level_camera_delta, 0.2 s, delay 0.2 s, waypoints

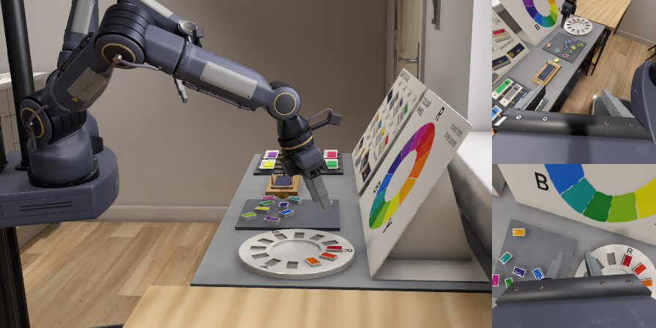R 138 381 1170, 35 93 9, 26 0 -97, 39. L -117 220 1618, 27 68 -69, -95 5 -32, 110. Camera 453, -1 25 97, 100 4 0

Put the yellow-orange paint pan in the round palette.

R520500590500500500500 L500500500500500500500
